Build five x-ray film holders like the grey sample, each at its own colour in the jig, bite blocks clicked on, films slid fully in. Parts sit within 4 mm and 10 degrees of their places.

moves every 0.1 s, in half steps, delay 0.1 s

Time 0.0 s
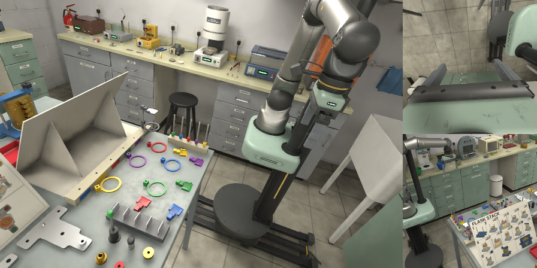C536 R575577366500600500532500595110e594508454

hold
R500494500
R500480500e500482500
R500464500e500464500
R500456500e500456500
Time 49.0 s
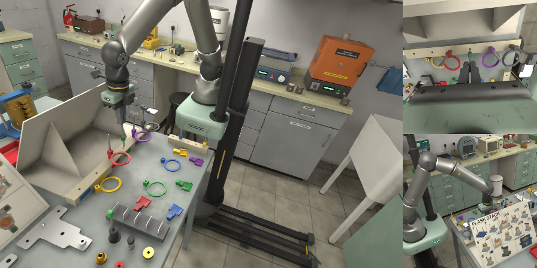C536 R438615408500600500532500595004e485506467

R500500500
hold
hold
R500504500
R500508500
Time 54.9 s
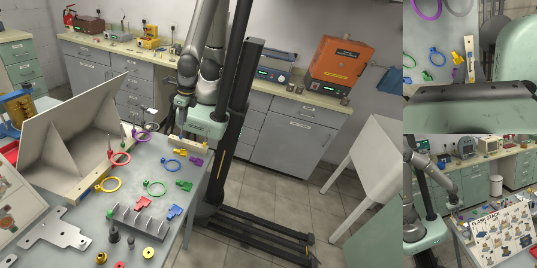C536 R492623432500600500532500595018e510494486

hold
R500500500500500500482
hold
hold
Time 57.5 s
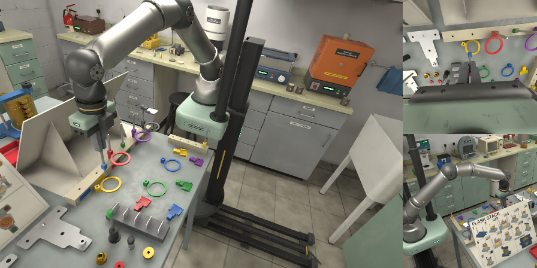C536 R435611364500600501532499595004e479526442

R432520458
R450514478
R468512494
R485506500
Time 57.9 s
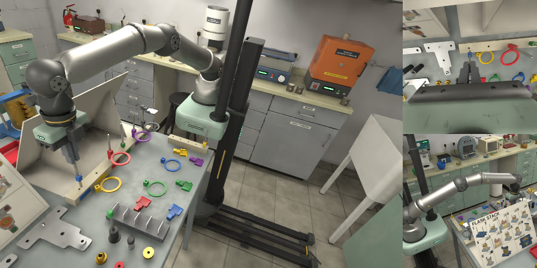C536 R422615356500600500532500595004e470546433

hold
hold
R500504500
R500508500
R500514500
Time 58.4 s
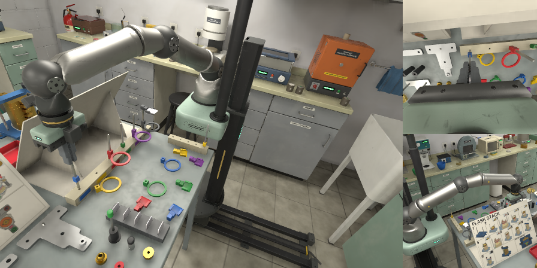C536 R421616356500600500532500595004e469548432

R500514500
R500510500
hold
hold
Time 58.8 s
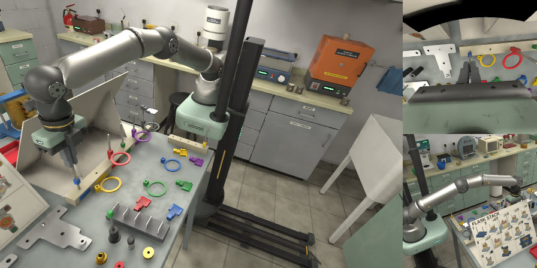C536 R421618356500600500532500595004e469549432

hold
R500508500
R500516500
R500520500
R500518500
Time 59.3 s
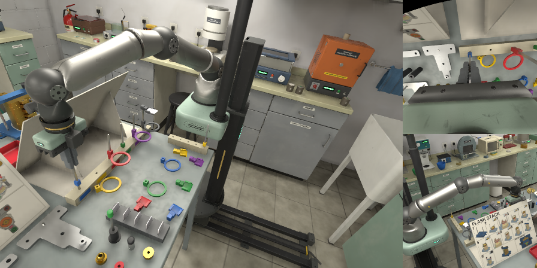C536 R421620356500600500532500595004e469549432

R500514500
R500508500
hold
hold
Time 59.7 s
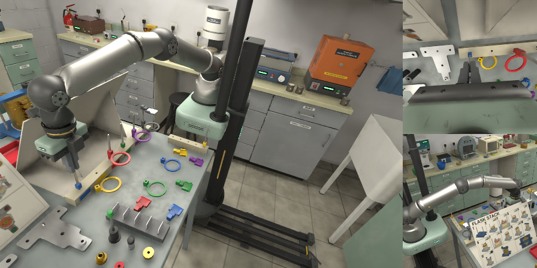C536 R421623356500600500532500595004e469550432

R500500500500500500514
hold
hold
hold
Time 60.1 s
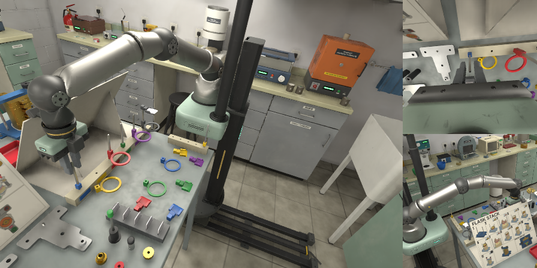C536 R421623356500600500532500595018e469550432

hold
hold
hold
hold
hold
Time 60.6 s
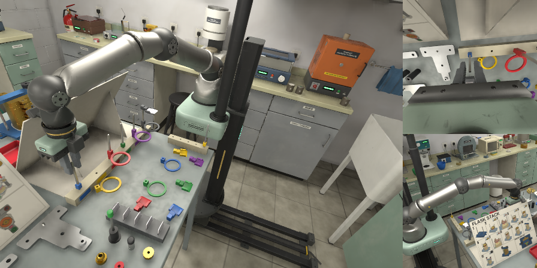C536 R421623356500600500532500595018e469550432

Re486502510
Re476504516
Re476504516
Re477506514
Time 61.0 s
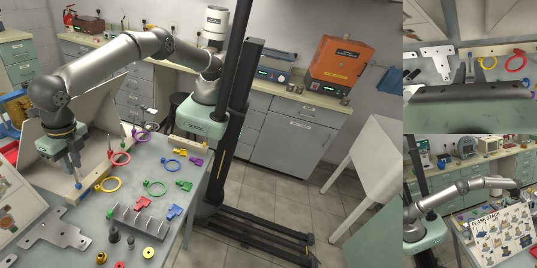C536 R420623356500600500532500595018e466550433

Re477510514
Re479510512
R501500498e481512513
R512500495e491504510
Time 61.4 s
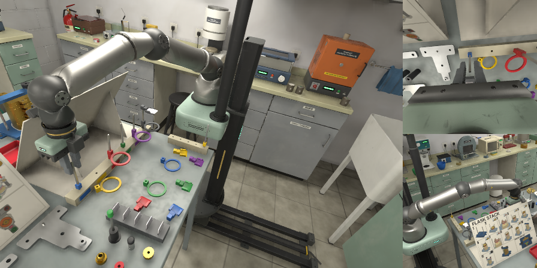C536 R421623356500600500532500595018e461552436

R528500492
R559496487
R586496485
R606488489
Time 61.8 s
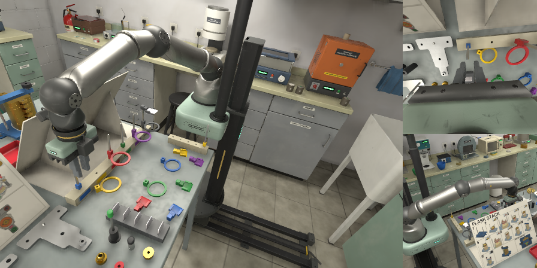C536 R430623354500600500532500595018e462550437

R616482499
R617476516
R614472531e534428534
R607468546e532426544
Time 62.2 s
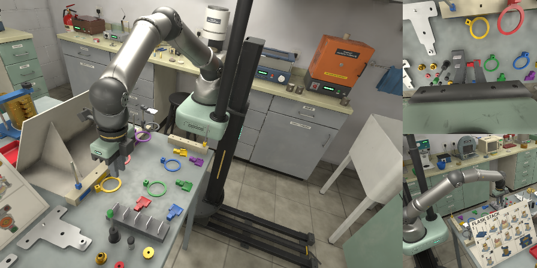C536 R455619355499600500532500595018e470536440

R599466558e535424549
R594464569e539424556
R587464577e541428563
R580466586
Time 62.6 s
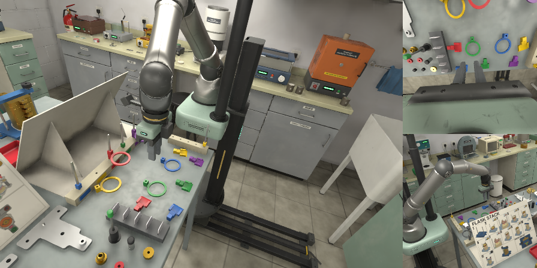C536 R477611369499600500532501595018e478519451

R574468592
R568472597
R566476598
R563484601
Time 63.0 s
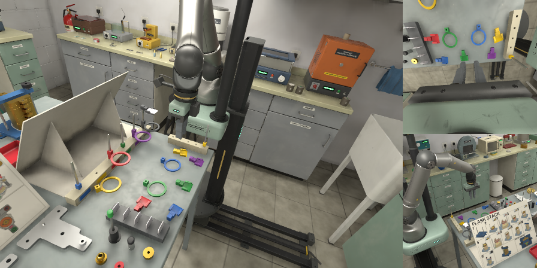C536 R494605389499600499532501595018e490504467

R562492603
R563506601
R560520596
R553530577
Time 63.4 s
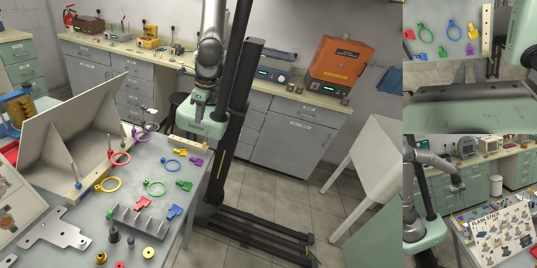C536 R508605412499600500532501595018e507495485

R543536556
R530534532
R520524517
R510512507
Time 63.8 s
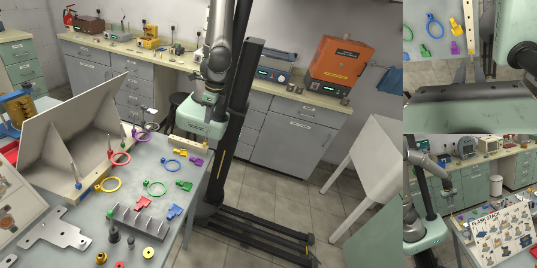C536 R516612423500600500532500595018e515493491

hold
R500500500
R500500500
hold
R500508500
R500518500
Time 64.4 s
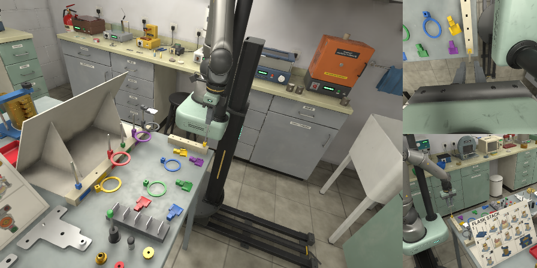C536 R517613424500600500532500595018e514493490

R500528500
R502534501
R502534501
R500528500
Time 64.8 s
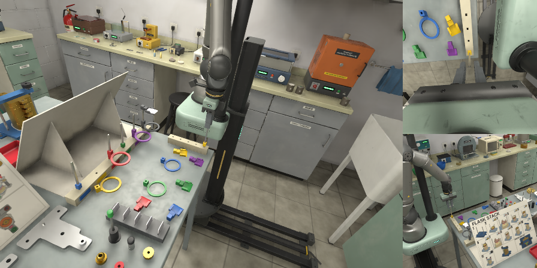C536 R517619424500600500532500595018e509494485

R500518500498500499500
R500510500
hold
hold
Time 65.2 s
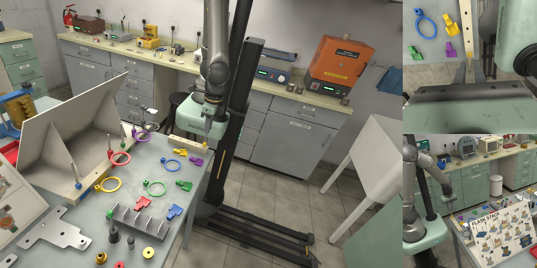C536 R517623424500600499532500595018e506495481

R500500500500500500482
hold
hold
hold
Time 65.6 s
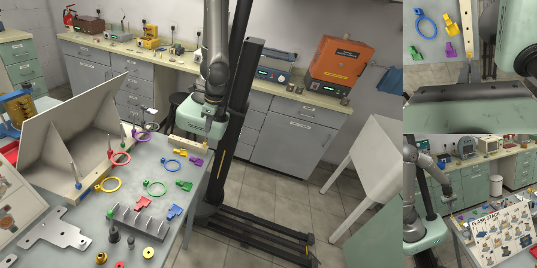C536 R517623424500600499532500595004e506495481

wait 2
R500484500
R500468500
R497452497
R488442490
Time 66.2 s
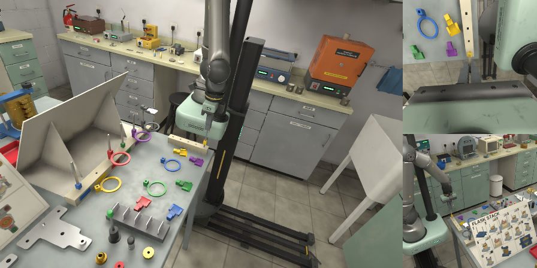C536 R518620424500600499532501595004e509494485

R466440468
R441446446
R420462429
R407476423
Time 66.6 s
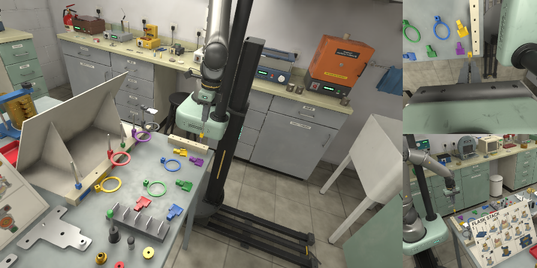C536 R510607417501600499532500595004e512493489

R401488421
R401496423e414534446
R398502424
R396506425
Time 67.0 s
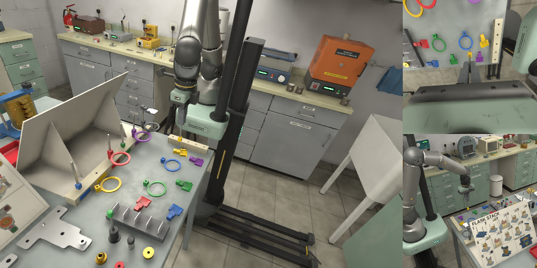C536 R489604400501600500532500595004e494499478

R397512428
R396514432
R391518439
R390522444
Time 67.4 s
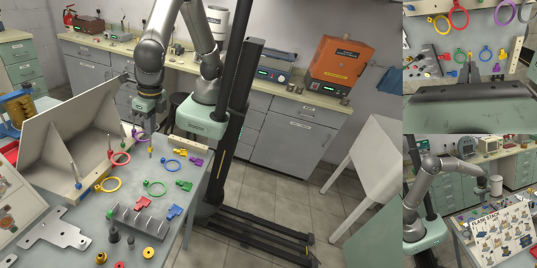C536 R465606384501600500532500595004e478510466

R387524452
R391526461
R402526478
R420524494e462546488
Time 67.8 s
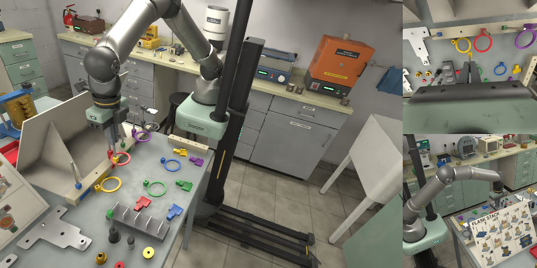C536 R440611374501600500532500595004e466524456

R447516502
R470510503
R487504502
hold
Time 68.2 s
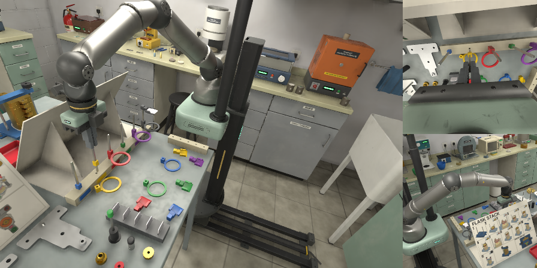C536 R427615374500600500532500595004e460531454

R500500500
hold
hold
R500504500
R500508500
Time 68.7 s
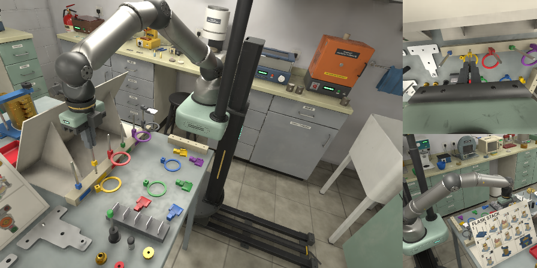C536 R426615374500600500532500595004e459531454

R500514500
R500514500
R500510500
hold
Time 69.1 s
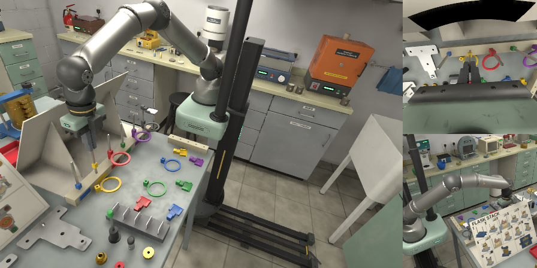C536 R426618374500600500532500595004e459532454

hold
hold
R500508500
R500516500
R500520500
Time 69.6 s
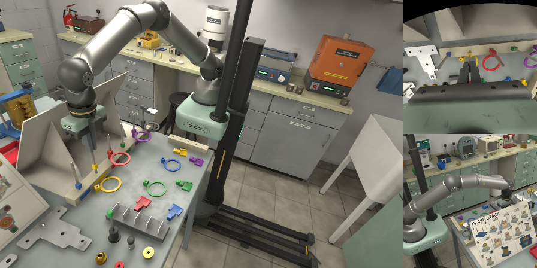C536 R426620374500600500532500595004e459533454

R500518500
R500514500
R500508500
R500504500
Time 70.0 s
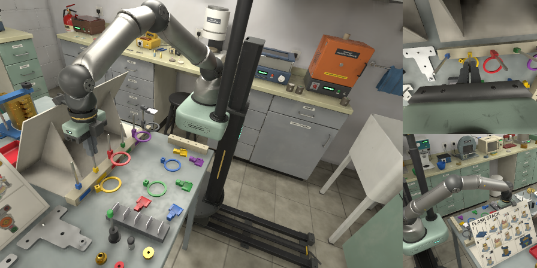C536 R426623374500600500532500595004e458534453

hold
hold
hold
R500500500500500500514
hold
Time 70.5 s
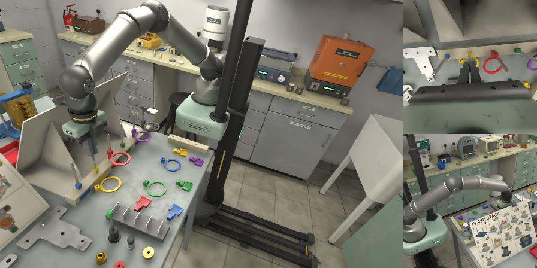C536 R426623374500600500532500595004e458534453

hold
hold
hold
hold
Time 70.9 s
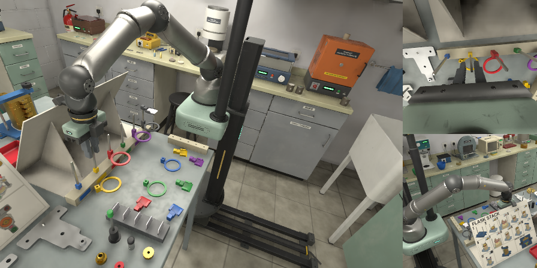C536 R426623374500600500532500595018e458534453

R514500496500500500506
R530500491
R557504486
R581510483
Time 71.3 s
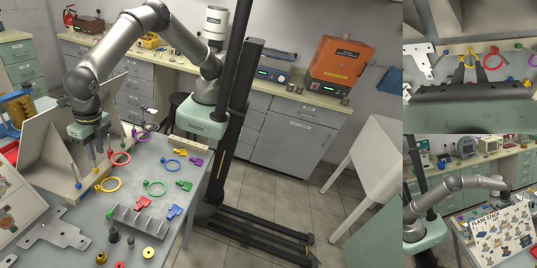C536 R431624372500600500532500595024e459533452

R597520486e529480488
R602534494e529482488
R594546507e527488487
R586556512e523494486
